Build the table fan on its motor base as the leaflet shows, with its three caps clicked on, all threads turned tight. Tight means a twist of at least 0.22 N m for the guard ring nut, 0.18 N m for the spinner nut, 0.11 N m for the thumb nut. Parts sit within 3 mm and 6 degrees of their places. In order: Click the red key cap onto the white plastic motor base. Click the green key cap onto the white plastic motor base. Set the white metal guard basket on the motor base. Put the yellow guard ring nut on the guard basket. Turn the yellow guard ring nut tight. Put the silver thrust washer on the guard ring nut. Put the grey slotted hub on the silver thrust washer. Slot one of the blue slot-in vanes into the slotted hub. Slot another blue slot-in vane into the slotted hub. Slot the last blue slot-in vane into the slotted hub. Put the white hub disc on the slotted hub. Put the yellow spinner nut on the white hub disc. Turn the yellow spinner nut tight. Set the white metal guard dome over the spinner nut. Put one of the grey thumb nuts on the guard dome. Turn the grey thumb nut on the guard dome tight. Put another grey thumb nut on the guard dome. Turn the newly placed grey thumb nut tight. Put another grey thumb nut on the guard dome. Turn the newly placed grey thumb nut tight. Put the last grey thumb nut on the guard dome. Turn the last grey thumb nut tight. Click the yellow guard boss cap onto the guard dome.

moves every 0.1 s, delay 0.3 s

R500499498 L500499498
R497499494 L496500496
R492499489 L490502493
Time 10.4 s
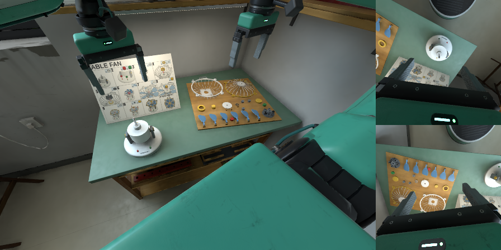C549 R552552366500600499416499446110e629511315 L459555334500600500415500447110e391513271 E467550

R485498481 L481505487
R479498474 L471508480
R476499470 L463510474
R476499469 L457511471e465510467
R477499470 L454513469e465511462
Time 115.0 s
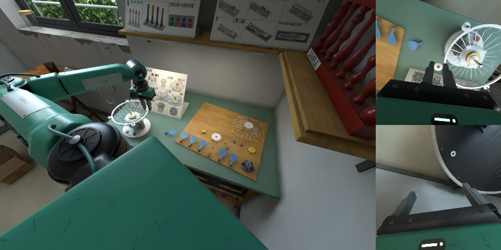C548 R531761153499600501492499600110e509621124 L443622389500600500403500525020e375559326 E546549

L464501507500497501500e494501486
L480508505e497500493
L493513502e499500498
L500509500
L501502500
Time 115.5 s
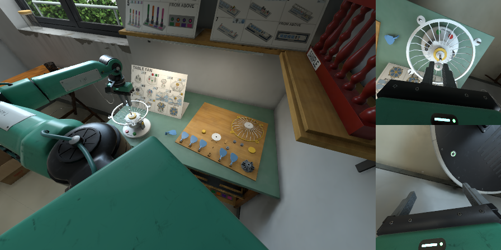C548 R532761153499600501492499600110e510621125 L420621394500600500402500520020e371560315 E546549

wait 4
L502499500
L503499500
hold
hold
hold
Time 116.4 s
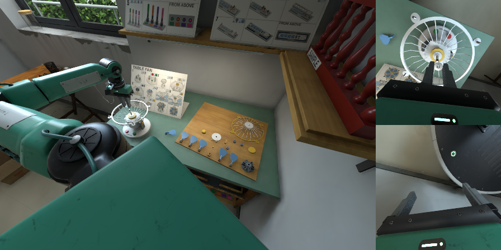C548 R532760153499600501492499600110e509621124 L420623394500600500402500520020e371559316 E546549

L501501499
L502503499
L502504499
L502505499
L501505499
L501504500
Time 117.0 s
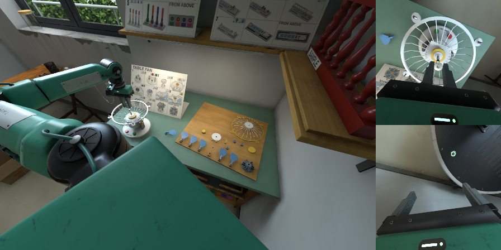C548 R532760153499600501492499600110e509621124 L420625394500600500402500520020e371559316 E546549

L501504500
L501505500
L501505499
L501504499
L501503500
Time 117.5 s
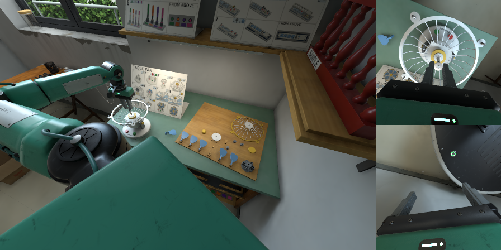C548 R532760153499600501492499600110e509621124 L420628394500600500402500520020e371559316 E546549

hold
hold
hold
hold
L501501499
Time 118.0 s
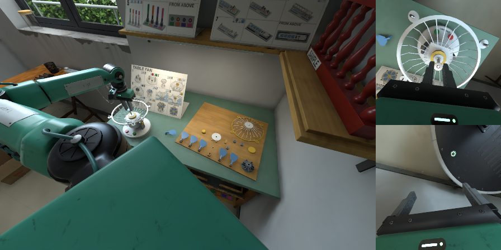C548 R532760153499600501492499600110e509621124 L420630394500600500402500520020e371559317 E546549

L500503499
L500504499
L501504500e500503500
L501504500e500503500
L501504500e500501500
Le500501500
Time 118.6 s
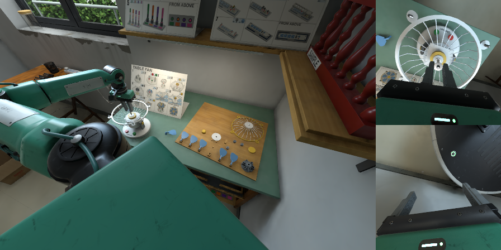C548 R532760153499600501492499600110e509621124 L420631394500600500402500520020e371559317 E546549

hold
hold
hold
hold
L501501499
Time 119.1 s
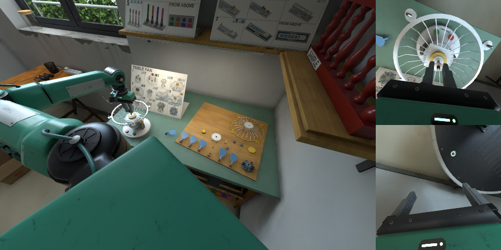C548 R532761153499600501492499600110e510621124 L420633394500600500402500520020e371560317 E546549

L501503499
L501504500
L501505500
L501504499
L501504499
L501504500
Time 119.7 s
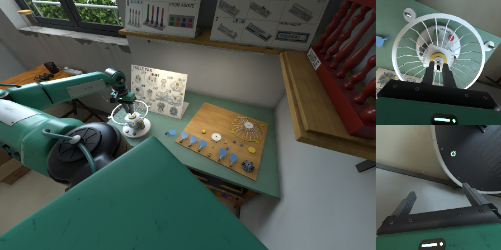C548 R532761153499600501492499600110e510621124 L420635394500600500402500520020e371560317 E546549

L501504500
L501504500
L501504499
L501504499
L501503500
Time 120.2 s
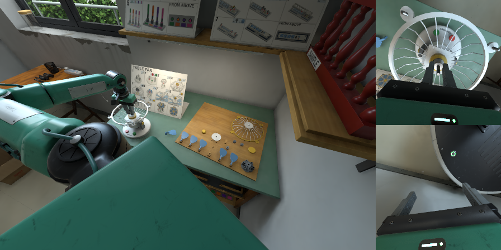C548 R532761153499600501492499600110e509621124 L420638394500600500402500520020e372560318 E546549

L501502500
hold
hold
hold
L501499499500500500510
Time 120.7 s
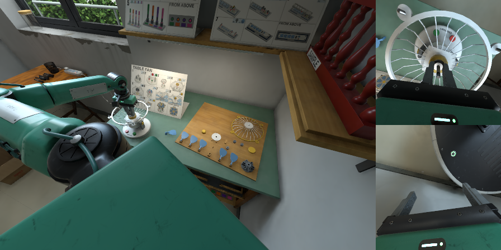C548 R532761153499600501492499600110e509621124 L420639394500600500402500520020e372560318 E546549

L501499499500500500508
hold
L501499500
L501495500
L501487500
L501476499e498501495
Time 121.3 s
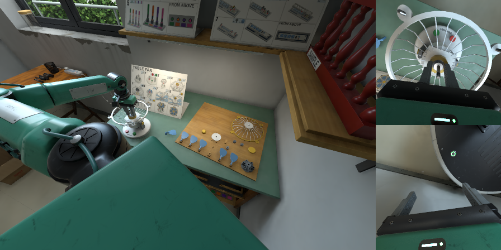C548 R532761153499600501492499600110e510621124 L420639394500600500402500520028e372560318 E546549

L501464499e497502493
L510463496500501500503e499501497
L524471490e500500501
L540483484500502500505e504500509
L551496479500503500500e508499517
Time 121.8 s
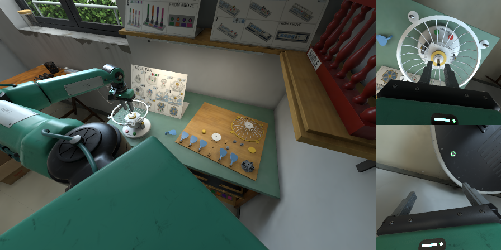C548 R532761153499600501492499600110e510621125 L421626393500600500402500521031e371560316 E546549

L557503477500503500504e510497522
L559506476500503500500e513497527
L558507477500503500504e518498532
L558508476500503500500e520497535
L558509476500503500503e526497539
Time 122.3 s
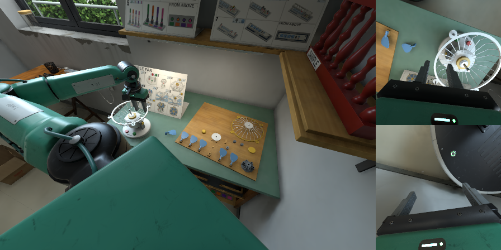C548 R531761153499600501492499600110e509621124 L448623382500600501403500525040e375559325 E546549

L558511476499504499500e530498541
L558511477499504499503
L557512476500503499500
L557513476500503500503
L557513476500503500500
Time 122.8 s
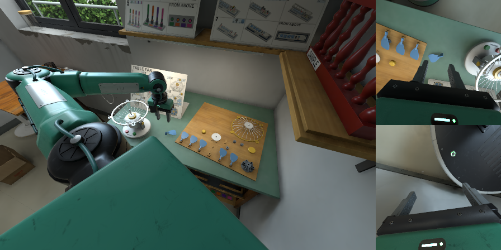C548 R531761153499600501492499600110e509621124 L479629369500600500405500532050e390558347 E546549

L557513477500503499503e558502539
L557512476500503499500e562501535
L557511476500503499503e565504530
L557512475500504499500e568505525
L556513476500504500503
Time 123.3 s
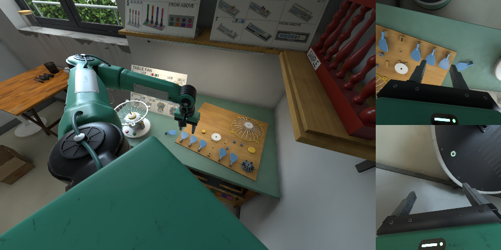C548 R531761153499600501492499600110e509621124 L509637357499600500407499537056e420558369 E546549

L556512476500503500500
L557512476500503499503
L556512476500503499500
L556512475500503499503e565509498
L556512475500503499500
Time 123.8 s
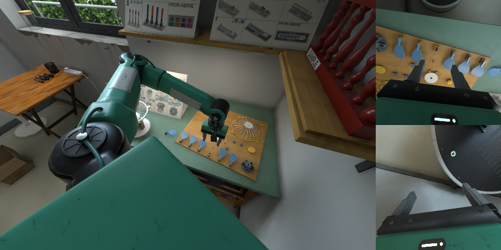C548 R531761153498600501492499600110e509621124 L539644344499600500409499542065e457563378 E546549

L556512476500503499503
L554512477500503499500
L549512479500503499500
L540513483500503499500
L526514489
